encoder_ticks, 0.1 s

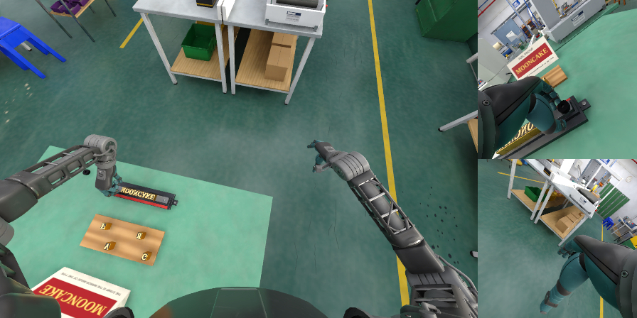R joints -4 50 -13 117 28 -63 33, 479 -331 900, 0 0 -100, 100 0 0, 96, tips 15 -12 123, 21 106 124, 4 106 125, -13 107 122. L joints 68 65 -103 74 -92 97 -3, 363 553 844, -8 2 -100, 97 -22 -8, 32, tips 15 -25 124, 23 -75 126, 6 -69 125, -10 -40 66. Torso joints 426. Camera 216 -1 1564, 36 0 -93, 0 -100 0
2004,2622,1904,3385,2372,1334,2419,96,15,-12,123,21,106,124,4,106,125,-13,107,122,2817,2789,873,2884,1000,3151,2018,32,15,-25,124,23,-75,126,6,-69,125,-10,-40,66,426

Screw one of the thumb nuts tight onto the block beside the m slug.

2008,2619,1900,3383,2371,1333,2419,96,15,-12,123,21,106,124,4,106,125,-13,107,122,2816,2784,876,2823,991,3146,1962,29,15,-24,124,24,-69,125,7,-69,125,-10,-40,65,426
